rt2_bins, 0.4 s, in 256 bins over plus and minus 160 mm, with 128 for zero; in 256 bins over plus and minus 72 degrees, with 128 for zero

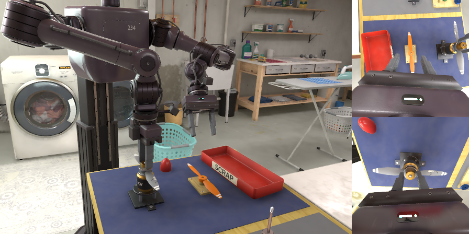R 476 -155 987, 0 0 -100, 98 -21 0, 34. L 510 54 1036, 48 -27 -84, -49 -87 0, 58. Camera 1066 -602 1366, -69 66 -31, 68 73 3

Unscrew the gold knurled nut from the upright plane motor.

0 128 128 128 128 128 43 176 128 128 128 128 128 128 120
